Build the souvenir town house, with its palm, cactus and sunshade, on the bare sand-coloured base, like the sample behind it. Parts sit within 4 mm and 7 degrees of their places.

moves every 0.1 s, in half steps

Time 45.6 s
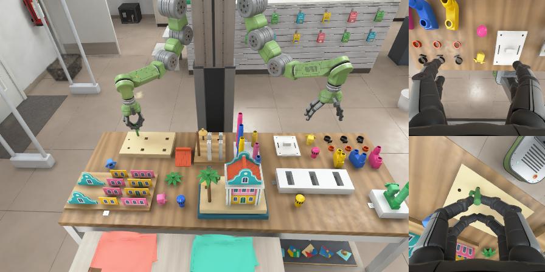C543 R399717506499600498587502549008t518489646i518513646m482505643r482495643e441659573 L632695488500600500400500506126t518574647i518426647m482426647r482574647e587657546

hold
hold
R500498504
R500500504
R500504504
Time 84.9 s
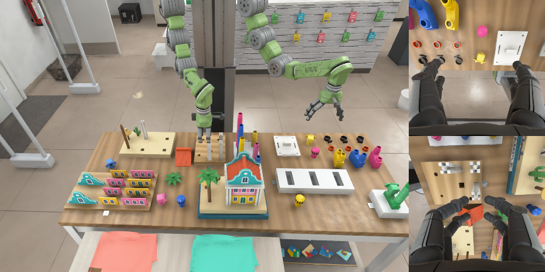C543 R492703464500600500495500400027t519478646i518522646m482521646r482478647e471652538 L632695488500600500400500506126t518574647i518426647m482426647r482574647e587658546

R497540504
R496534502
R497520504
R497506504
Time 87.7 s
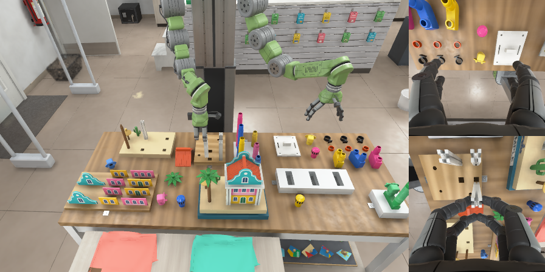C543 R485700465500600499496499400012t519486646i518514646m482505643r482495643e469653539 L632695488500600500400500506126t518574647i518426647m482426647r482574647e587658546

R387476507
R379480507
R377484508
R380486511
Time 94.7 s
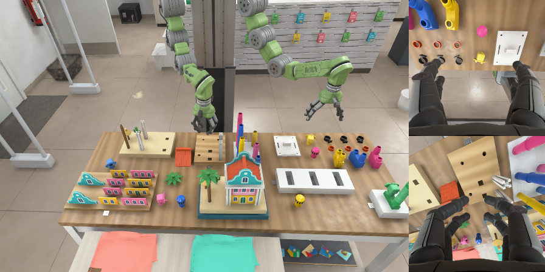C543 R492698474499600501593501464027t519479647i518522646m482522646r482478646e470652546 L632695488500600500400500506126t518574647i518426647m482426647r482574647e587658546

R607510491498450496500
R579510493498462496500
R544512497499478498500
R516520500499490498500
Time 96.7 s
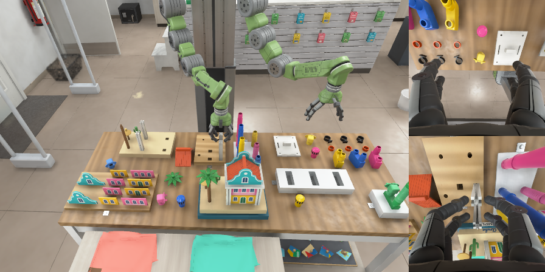C543 R510710472500600500600500493027t519479647i518522646m482522646r482478646e478652543 L632695488500600500400500506126t518574647i518426647m482426647r482574647e587658546

R497502504500498500500t500506499i500496500m500495500r500505500
R497506504
Rt500505500
R496500502499500498500t500504500i500496500m500495500r500505500
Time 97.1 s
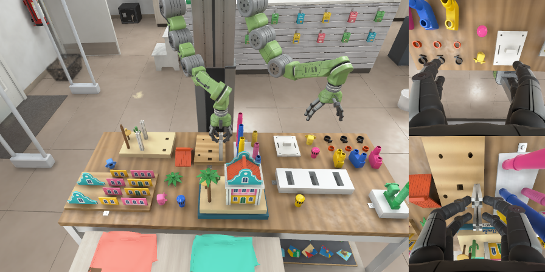C543 R510711472500600500600500494018t519484646i518518646m482517646r482483646e478652543 L632695488500600500400500506126t518574647i518426647m482426647r482574647e587658546

Ri500496500r500504500
R497498504
Rt500503498i500495498m500496498r500505498
Rt500510496i500487495m500488495r500512495
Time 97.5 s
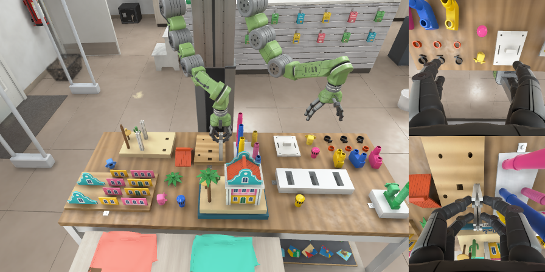C543 R510711472500600500600500494015t519485647i518517646m482514646r482486646e478652543 L632695488500600500400500506126t518574647i518426647m482426647r482574647e587658546

R499496503t500515493i500480491m500481491r500519491
R499486503t500516493i500478490m500482491r500518491
R497476504t500516493i500477490m500485493r500515493
R496462502i500477489r500514493
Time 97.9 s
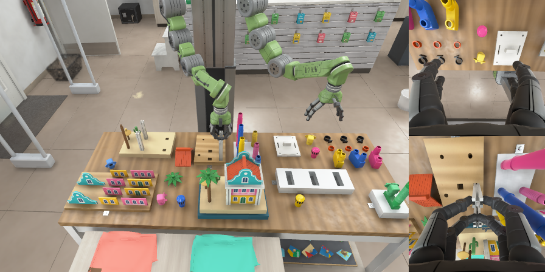C543 R510707473500600500600499494012t519488646i518515646m482505643r482495643e478652543 L632695488500600500400500506126t518574647i518426647m482426647r482574647e587658546

R489454506
R455462518
R417476532
R394486540
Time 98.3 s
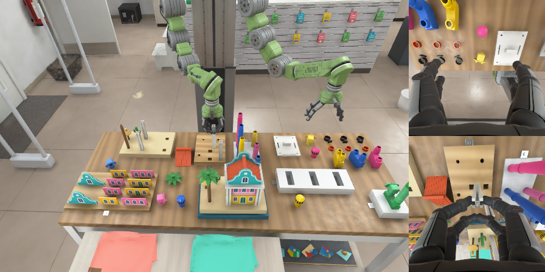C543 R498700477501600499600499494012t519488646i518515646m482505643r482495643e473653547 L632695488500600500400500506126t518574647i518426647m482426647r482574647e587658546

R387492544
R387496544501500502500
R388496541
R390500540
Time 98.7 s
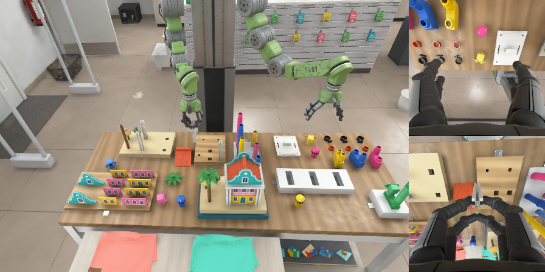C543 R474699486501600499600499494012t519488646i518515646m482505643r482495643e462657558 L632695488500600500400500506126t518574647i518426647m482426647r482574647e587658545

R390504540501500502500
R387508539e466502542
R387510539e469500540 Le500498500
R393512538e473504533
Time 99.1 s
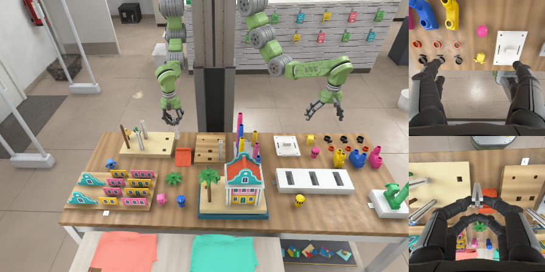C543 R453700493501600499600499494012t519488646i518515646m482505643r482495643e454658568 L632695488500600500400500506126t518574647i518426647m482426647r482574647e587657546

R403516535e479508528
R434514525e486506517
R467512514e493506508
R487508505e499504503
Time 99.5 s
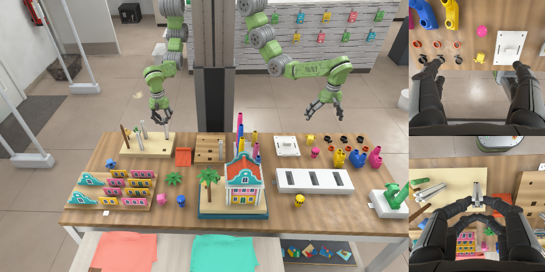C543 R439703498501600499600499494012t519488646i518515646m482505643r482495643e450660572 L632695488500600500400500506126t518574647i518426647m482426647r482574647e587658545

Re500500500
hold
hold
R497500504500498500500
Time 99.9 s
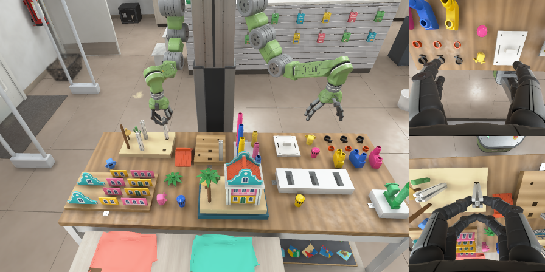C543 R438704498500600499600500494012t519488646i518515646m482505643r482495643e450660572 L632695488500600500400500506126t518574647i518426647m482426647r482574647e587658546

R498502505
R497508504
R499512503
R498516501
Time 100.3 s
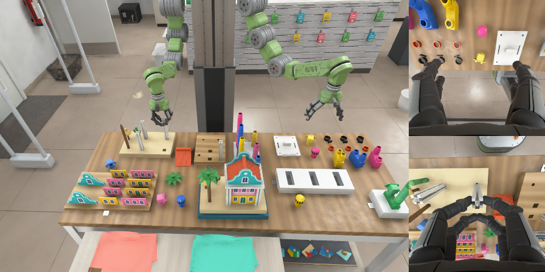C543 R438705498500600499600500495012t519488646i518515646m482505643r482495643e451660573 L632695488500600500400500506126t518574647i518426647m482426647r482574647e587658546

R498520501
R499520503
R499518503
R497512504498500501500
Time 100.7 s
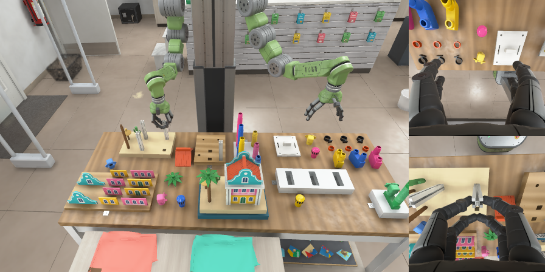C543 R438710498500600499600500495012t519488646i518515646m482505643r482495643e451662573 L632695488500600500400500506126t518574647i518426647m482426647r482574647e587658545

R497504504
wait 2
Rt500512495i500482493m500489495r500511495
R498498501t500504498i500494498m500496498r500504498
R499496503t500499500i500501500m500501500r500499500
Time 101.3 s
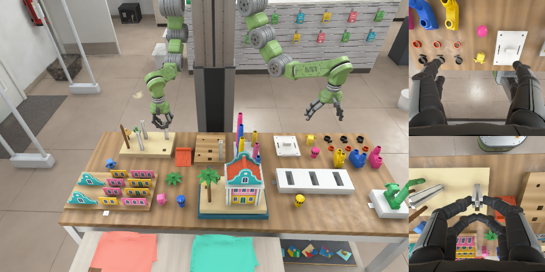C543 R438710498500600499600500495013t519487646i518516646m482506643r482494643e451663574 L632695488500600500400500506126t518574647i518426647m482426647r482574647e587658545

R499496503t500499500i500501500m500501500r500499500
Rt500498500i500502500m500502500r500498500
Rt500498500i500502500m500502500r500498500
Rt500494500i500505500m500508501r500492501
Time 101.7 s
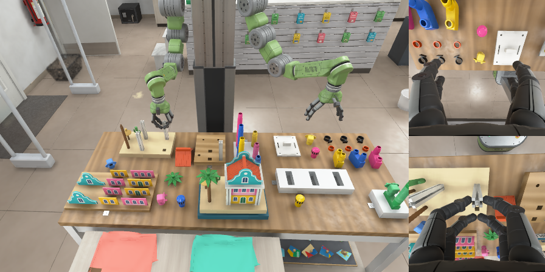C543 R438710498500600499600500495018t519484646i518518646m482508643r482492643e451663574 L632695488500600500400500506126t518574647i518426647m482426647r482574647e587658545

Rt500494500i500505500m500511502r500490502
Ri500503500m500511502r500489502
R497498504m500508502r500492502
R497486504
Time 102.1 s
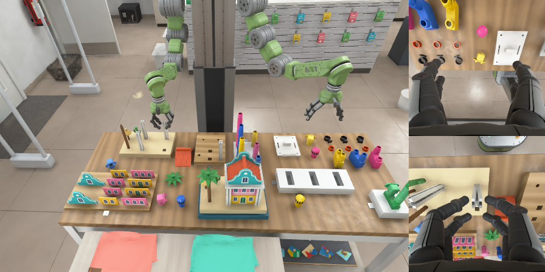C543 R438710498500600499600500495027t519479646i518522646m482519646r482481645e451662574 L632695488500600500400500506126t518574647i518426647m482426647r482574647e587658545

R498472501m500503501r500497501
R499456503
R501442502
R533452484
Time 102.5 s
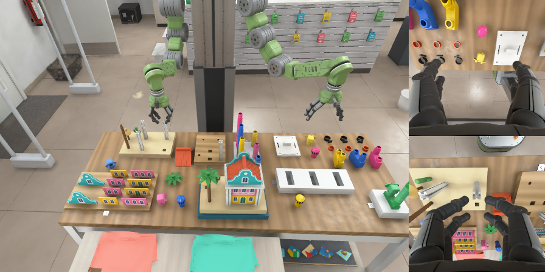C543 R439699498500600498600500495028t519479646i518522646m482522646r482478646e451659573 L632695488500600500400500506126t518574647i518426647m482426647r482574647e587658545

R573474462
R596488447
R605494442
R608498443
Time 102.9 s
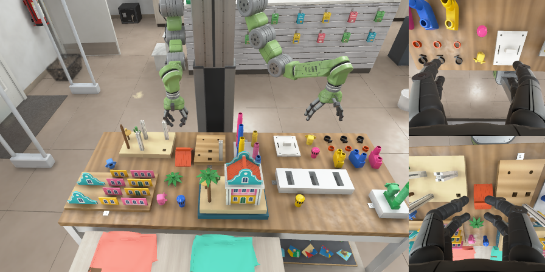C543 R458697488499600499600501495028t519479646i518522646m482522646r482478646e455656562 L632695488500600500400500506126t518574647i518426647m482426647r482574647e587658545

R608500443
R606500444
R604500445499498498500
R604502445
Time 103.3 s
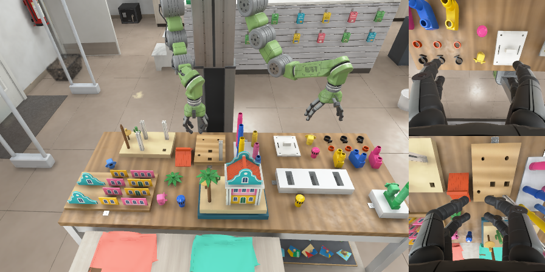C543 R484698473499600500600501496028t519479646i518522646m482522646r482478646e465653548 L632695488500600500400500506126t518574647i518426647m482426647r482574647e587658546

R604502445498500496500
R602504444
R596506447
R571508463
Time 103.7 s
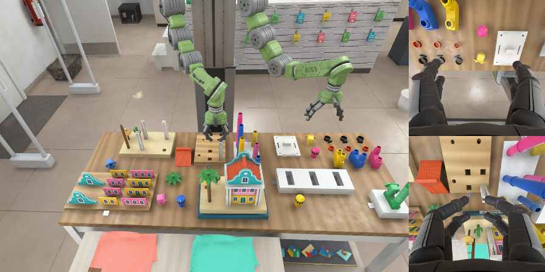C543 R506699461499600501600501496028t519479646i518522646m482522646r482478646e477643534 L632695488500600500400500506126t518574647i518426647m482426647r482574647e587658546

R538508482
R513506495
hold
hold
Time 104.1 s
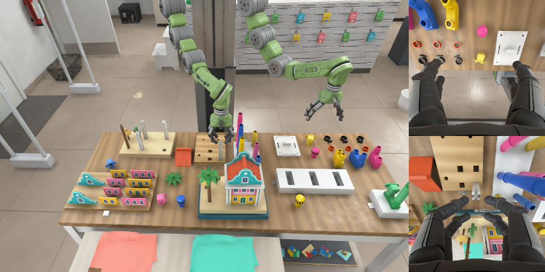C543 R510700459500600500600500496028t519479646i518522646m482522646r482478646e480640532 L632695488500600500400500506126t518574647i518426647m482426647r482574647e587658546

hold
hold
hold
R497518499
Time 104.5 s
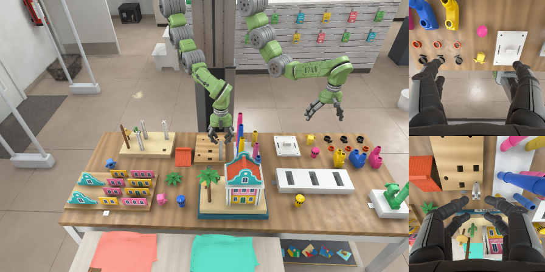C543 R510701459500600499600500496028t519479646i518522646m482522646r482478646e480641532 L632695488500600500400500506126t518574647i518426647m482426647r482574647e587658546

R496536497
R496540500
R496536502500500500500
R497522504
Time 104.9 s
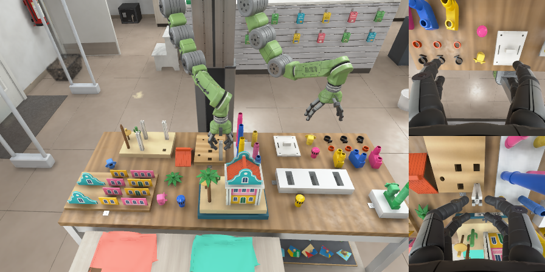C543 R509710458500600500600500496028t519479646i518522646m482522646r482478646e480641530 L632695488500600500400500506126t518574647i518426647m482426647r482574647e587658546

R499504503
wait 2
R497498504
hold
R497500504t500504500i500496500m500495500r500504500
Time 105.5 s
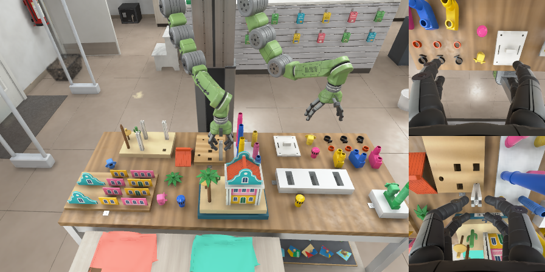C543 R510710458500600500600500496027t519479646i518522646m482522646r482478646e480641530 L632695488500600500400500506126t518574647i518426647m482426647r482574647e587658546

R497502504
Rr500504500
Rt500504500i500496500m500495500r500504500
R497498504i500496500r500504500
